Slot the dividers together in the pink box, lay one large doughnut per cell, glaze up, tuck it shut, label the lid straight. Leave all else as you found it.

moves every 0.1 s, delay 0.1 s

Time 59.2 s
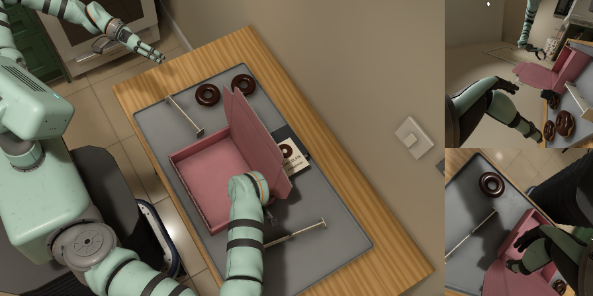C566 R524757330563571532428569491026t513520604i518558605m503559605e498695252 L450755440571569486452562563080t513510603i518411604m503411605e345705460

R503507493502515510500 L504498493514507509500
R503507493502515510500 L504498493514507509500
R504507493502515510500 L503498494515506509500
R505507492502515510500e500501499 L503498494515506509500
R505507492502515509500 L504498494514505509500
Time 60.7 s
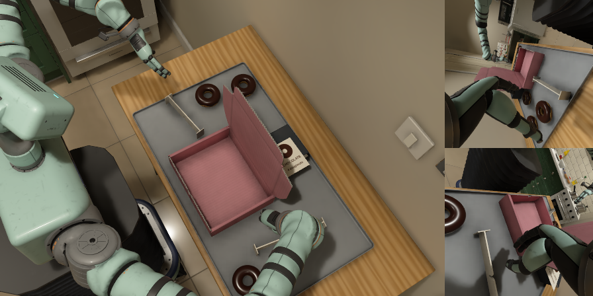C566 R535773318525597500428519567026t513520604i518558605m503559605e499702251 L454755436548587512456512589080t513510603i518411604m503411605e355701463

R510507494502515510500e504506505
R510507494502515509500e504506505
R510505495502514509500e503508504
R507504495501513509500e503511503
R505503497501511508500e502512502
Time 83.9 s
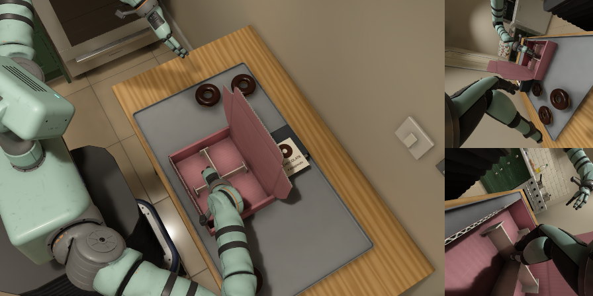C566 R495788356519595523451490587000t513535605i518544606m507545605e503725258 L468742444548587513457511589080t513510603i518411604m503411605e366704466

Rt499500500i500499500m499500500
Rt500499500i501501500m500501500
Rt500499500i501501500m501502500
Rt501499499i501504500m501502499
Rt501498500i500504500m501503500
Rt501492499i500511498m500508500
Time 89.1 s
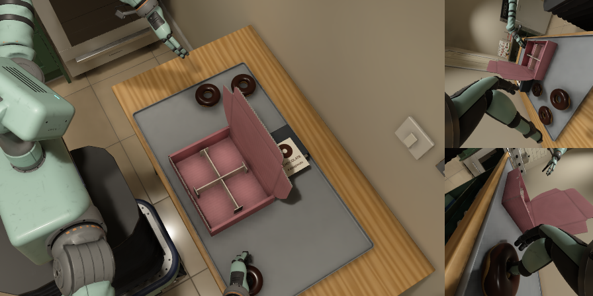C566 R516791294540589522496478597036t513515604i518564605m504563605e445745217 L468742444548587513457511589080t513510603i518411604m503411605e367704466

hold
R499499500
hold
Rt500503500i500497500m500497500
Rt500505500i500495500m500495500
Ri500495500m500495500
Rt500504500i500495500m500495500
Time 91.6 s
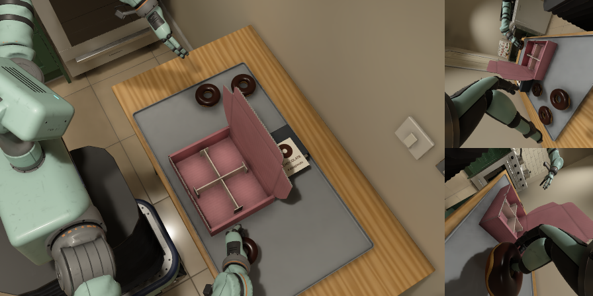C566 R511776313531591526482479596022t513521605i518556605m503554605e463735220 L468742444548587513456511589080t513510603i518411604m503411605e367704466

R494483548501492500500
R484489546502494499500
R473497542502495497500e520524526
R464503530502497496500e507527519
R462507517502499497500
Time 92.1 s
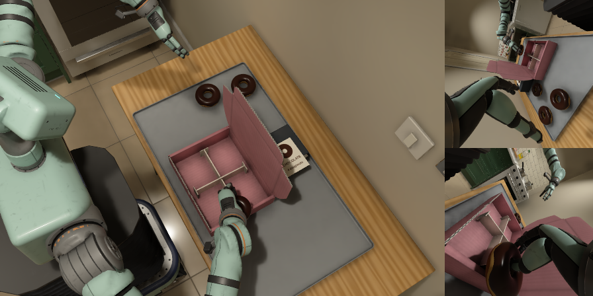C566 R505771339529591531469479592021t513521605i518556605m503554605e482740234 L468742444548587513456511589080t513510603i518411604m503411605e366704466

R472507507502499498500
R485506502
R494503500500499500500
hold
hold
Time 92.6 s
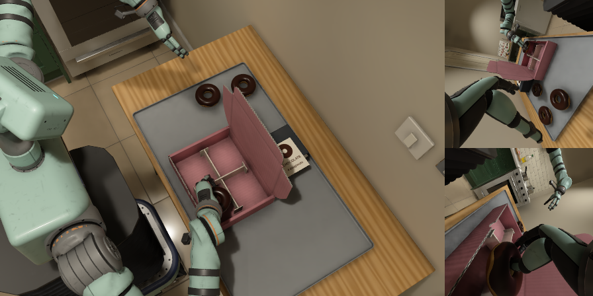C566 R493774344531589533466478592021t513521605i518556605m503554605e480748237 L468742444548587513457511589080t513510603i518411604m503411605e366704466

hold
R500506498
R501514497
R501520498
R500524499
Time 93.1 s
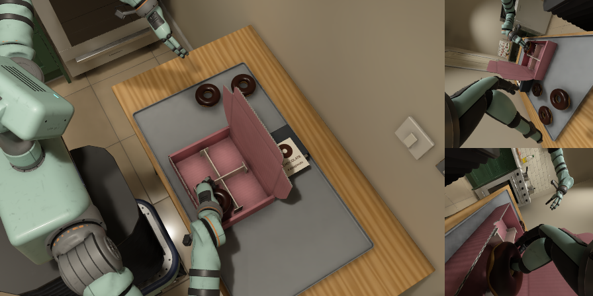C566 R493778343531589533466478591021t513521605i518556605m503554605e479749236 L468742444548587513457511589080t513510603i518411604m503411605e366704466

R499522499
R499517499
R499512500t499506498i499496499
R499508500
R500504499
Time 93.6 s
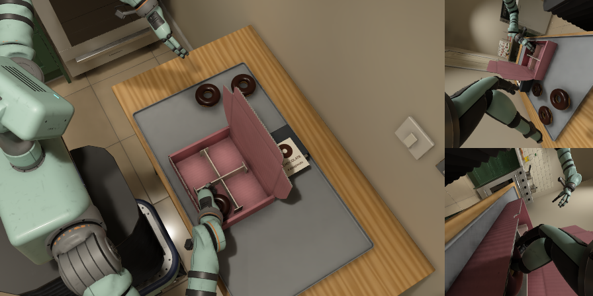C566 R494789343531589533466478591021t513521605i518556605m503554605e475755237 L468742444548587513457511589080t513510603i518411604m503411605e366704466

hold
R499499499
hold
Rt500504500i500497500 L500499499t500498501i500502501m500503500
Rt500501500i500499500m500499500 L505503498499499500500t500492501i500508501m500508500
Rt500499500i500501500m500501500 L512508498t500489501i500511501m500512500
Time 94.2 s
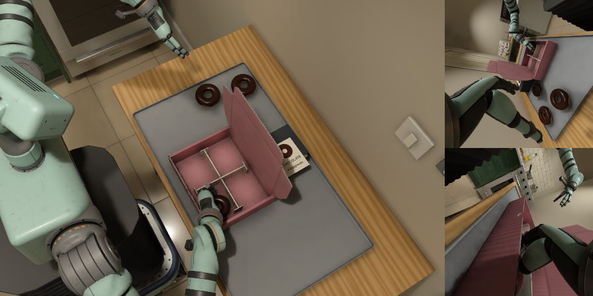C566 R494791343531589533466478591021t512521604i517556605m503554605e474756237 L468742444548587513457511589080t513510603i518411604m503411605e367704466

Ri500502500m500502500 L521514496498498499500t500487500i500512500m500512500
R499497500t500498500i500502500m500503500 L529520494497497499500t500489500i500511500m500512500
R498491499t500498500i500503500m500503500e500500499 L534524494496497499500t500488500i500511500m500512500
R498485497t500495500i500505500m500507500 L537526494496496499500t500497500i500503500m500505500
R497479496t500496500i500505500m500507500 L538527493496495499500t500489500i500505500m500502500
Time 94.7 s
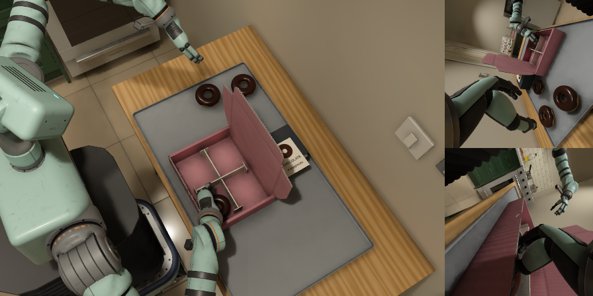C566 R493789343531589533466478591026t512519604i517558605m503557605e474756237 L481752442548587510453516587051t513493605i518429606m503429605e379712468

R498475495 L539526492496495499500t500498500i500502500m500502500
R511474490 L539526493495495499500t500496500i500505500m500505500
R524475484501499501500 L538527493495495498500t500493499i500506499m500504499
R531477477e503464486 L538527493496495498500t501481496i500513498m500507499
R534479471e496470486 L537526494496495499500t500498500i500502500m500501500
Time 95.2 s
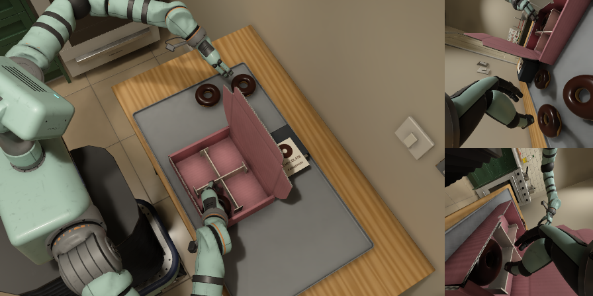C566 R498777338530589533466478591035t512515604i517563606m503564605e478742232 L503768438548587506446524581037t513485605i518436605m504435605e399726464

R533483467e491478486 L532522494496496499500t500506501i500497501
R531487466e489487488 L525517495496496498500i500494501
R529490468500501499500e491496493 L514514497
R527492472 L505511500
R520494480 L501506501
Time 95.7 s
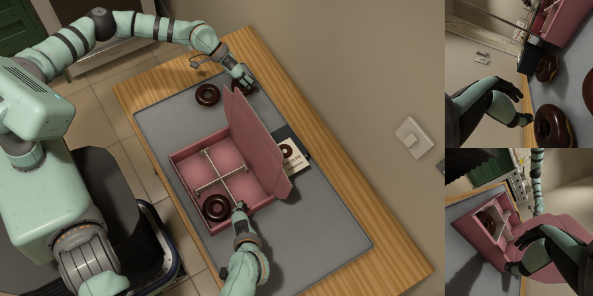C566 R517768321531589534466477591035t512515604i517563605m503564605e474732225 L519780435549587503441531575035t513484605i518437606m503436605e414737455

R512496488
R505498494
hold
hold
hold
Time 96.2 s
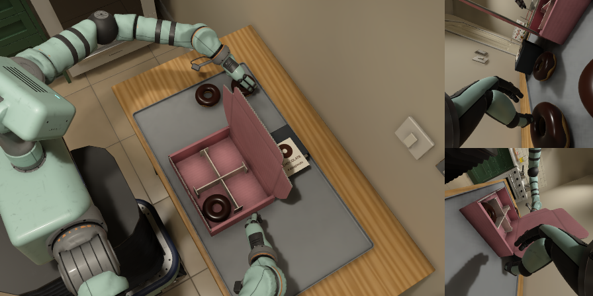C566 R524767314531589534466477591035t512515604i517563606m503564605e473732224 L520782435549587503441531575036t513485605i518436605m503436605e414738454

hold
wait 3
L500504501
L501511502
L502514502
L503515501
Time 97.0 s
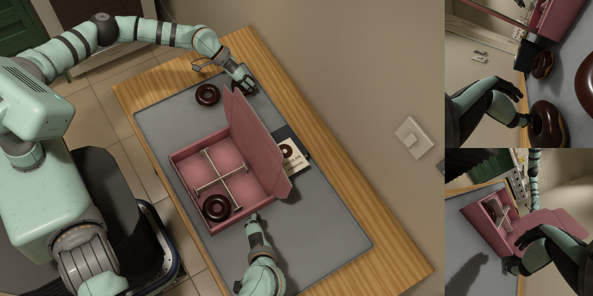C566 R524767315531589534466477591035t512515604i517563606m503564605e473732224 L520785436549587503441531575036t513485605i518436605m503436605e415740453

L503514500
L502510500
L500505500
hold
R498498501
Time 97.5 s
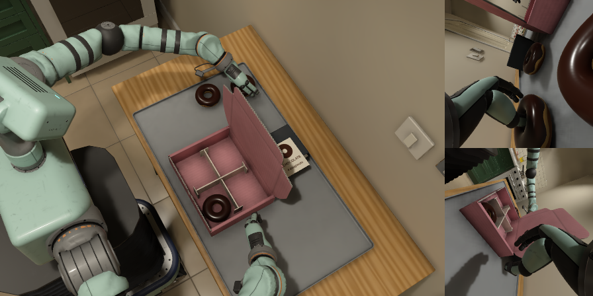C566 R524767315531589534466477591035t512515604i517563606m503564605e473732224 L522792436549587503441531575036t513485605i518436605m503436605e418744449

hold
hold
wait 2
L499497500
Lt500500499
hold
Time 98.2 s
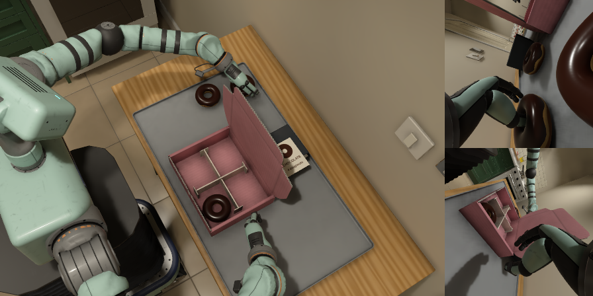C566 R523767315531589534466477591035t512515604i517563606m503564605e473732224 L522792436549587503441531575036t513485605i518436605m503436605e418744449

Lt499500500
hold
Lt500496501i500506500m500505500
Lt500495500
Lt500495500i500506500m500505500
Lt500495500i500506500m500505500
Lt500495500i500506500m500505500
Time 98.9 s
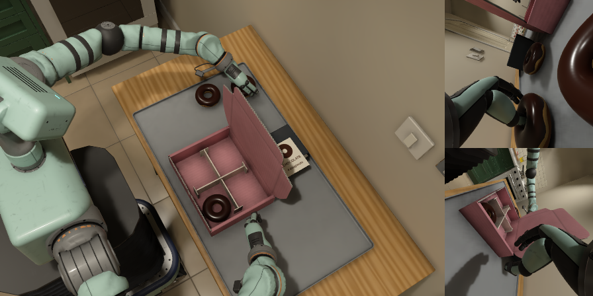C566 R523767315531589534466477591035t512515604i517563606m503564605e473732224 L522791436549587503441531575027t513482605i518442606m504441605e418744449

Lt500501500i500501500m500505500
Lm500505500
Li500500499m500505500
Lt501494499i500504499m500500499
Lt501490498i500506498
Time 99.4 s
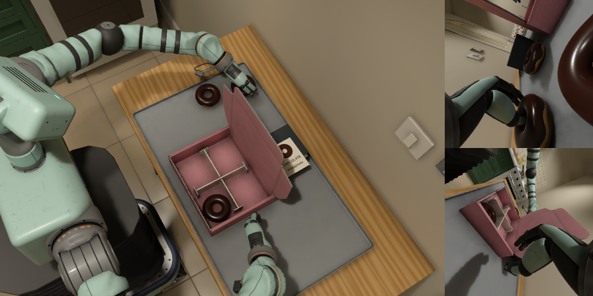C566 R523767315531589534466477591035t512515604i517563606m503564605e473732224 L522791436549587503441531575024t512483605i518444606m503447606e418744449

Li500506499
Lt500492499m500501500
Lt500493499m500502500
Lt501494499
hold
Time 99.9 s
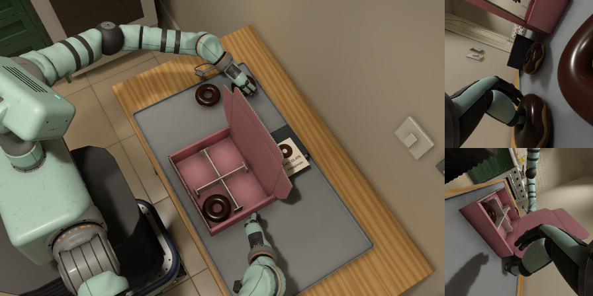C566 R523767315531589534466477591035t512515604i517563606m503564605e473732224 L522791436549587503441531575022t512480605i518445606m503446605e418744449

L498494500
L498486500
L494478499500501500500
L485474496499502499500
L473475491499504499500
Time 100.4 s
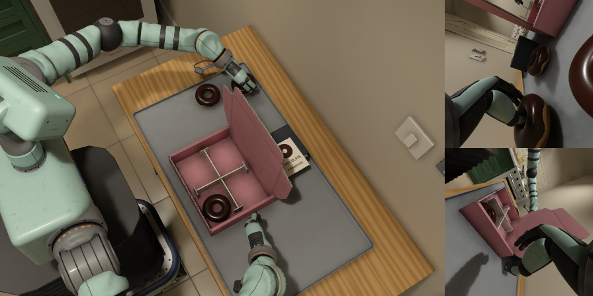C566 R524767315531589534466477591035t512515604i517563606m503564605e473732224 L521786436549587503441531575021t513480605i518445605m503447605e416741451

L460481484499505499500
L455486477498505498500
L456487471498505498500
L460487466499506499500
L465487461499506500500
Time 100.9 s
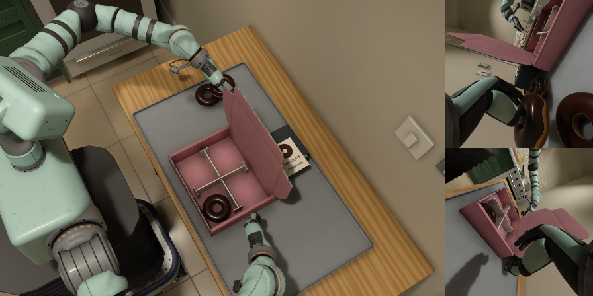C566 R523767315531589534466477591035t512515604i517563606m503564605e473732224 L502777426552585497448534578021t513480605i518446605m503447605e399734462

L472488456499506500500
L478488452500506500500
L488490450500506501500e517492497
L499492448500506501500
L510495449501506501500
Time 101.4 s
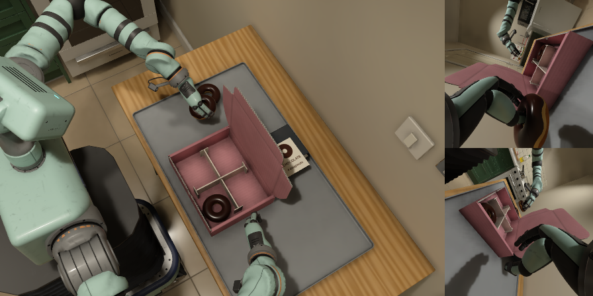C566 R523767315531589534466477591035t512515604i517563605m503564605e473732225 L488771402552585492457534583021t513480605i518446605m503447605e397726464

L519498452501506501500e543511479
L526501458501505501500e545506476
L530503465501504501500e542503474
L526505475501504501500
L515507488
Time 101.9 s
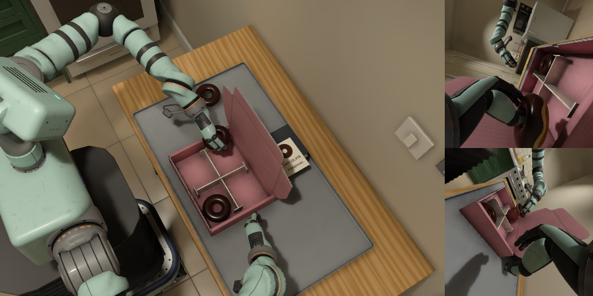C566 R524767315531589534466477591035t512515604i517563606m503564605e473732225 L500771377549587488465532588020t513480605i518446605m503447605e420730453

L506506496
hold
hold
hold
hold
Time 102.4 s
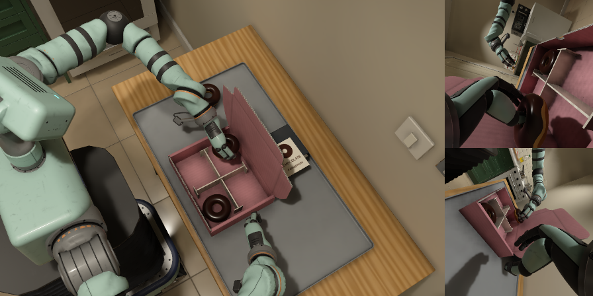C566 R523767315531589534466477591035t512515604i517563606m503564605e473732224 L505774373548587488466531589020t513480604i518446605m503447605e425731449

L498506501500501500500
L497514502
L497521502
L498525501
L499522500
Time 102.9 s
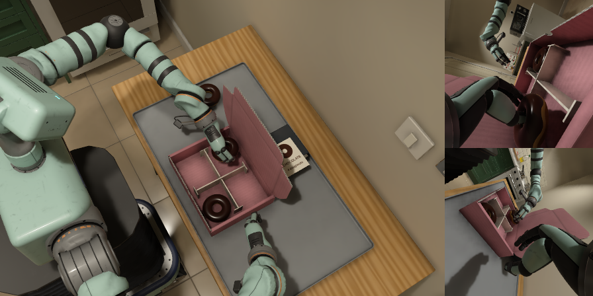C566 R523767315531589534466477591035t512515604i517563606m503564605e473732225 L504781373548587487467531589020t513480604i518446605m503447605e424735448

L499517500e502507496
L498512500
L498508500
hold
Lt499494499
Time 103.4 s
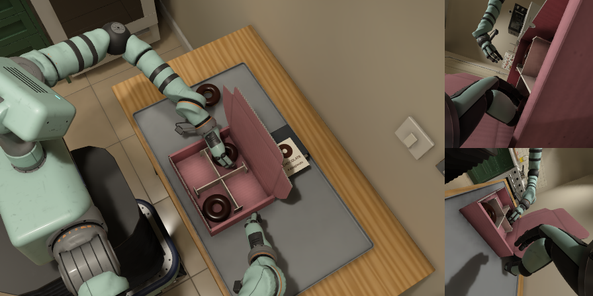C566 R524767315531589534466477591035t512515604i517563606m503564605e473732224 L505791374548587487467531589020t513479604i518446605m503447605e424740446

hold
hold
Lt500497500i500502500
Lt501500500i500499500
Lt501501500m500499500
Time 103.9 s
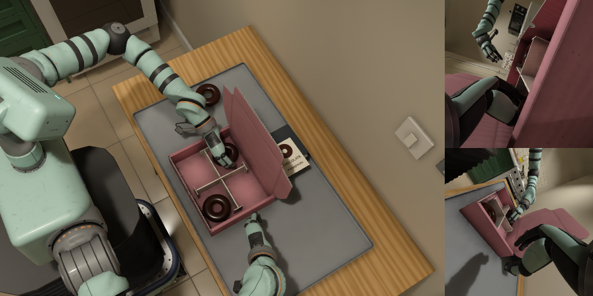C566 R524767315531589534466477591035t512515604i517563605m503564605e473732224 L505791374548587487467531589020t512479605i518446605m503447605e424740446

L498499500t501502500i500498500m500498500
Lt500502500i500498500m500497500
Lt500503500i500497500m500496500
Lt500506500i500492500m500491500
Li500493500
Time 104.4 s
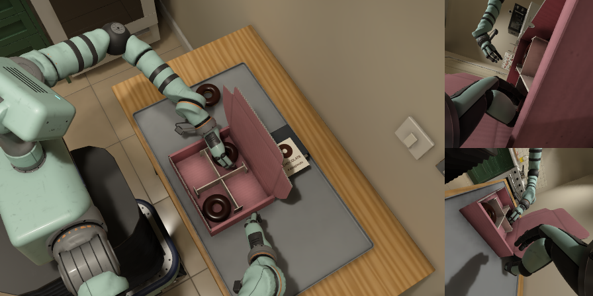C566 R523767315531589534466477591035t512515604i517563605m503564605e473732224 L504791374548587488467531589027t512483605i518442606m503443605e424740446

hold
Lt501503500
hold
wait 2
Lt501500499
L498495500
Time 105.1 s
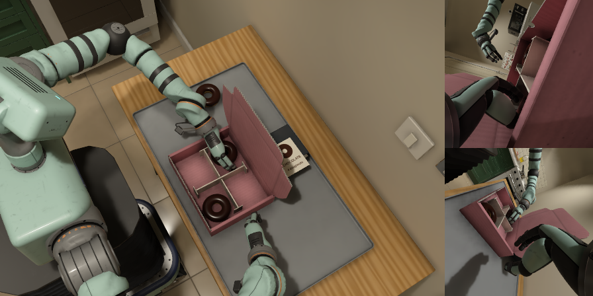C566 R523767315531589534466477591035t512515604i517563606m503564605e473732224 L504791374548587488467531589038t513488605i518436606m503437605e424740446

L497488501
L495481501t500499500
L494476501t499498501
L492473506
L489471515500498500500e489481514
